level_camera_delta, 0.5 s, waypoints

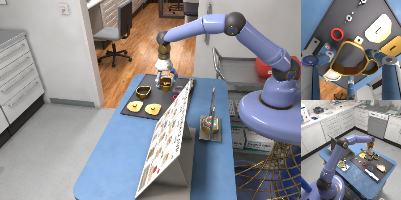R 49 667 1117, 0 100 1, -100 0 7, 77, tips 0 -46 146, 41 24 146, -40 23 146. Base. Camera 779, -2 57 82, 100 4 0

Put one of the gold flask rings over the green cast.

R615375393500508500485t500528493i467480488m533480488
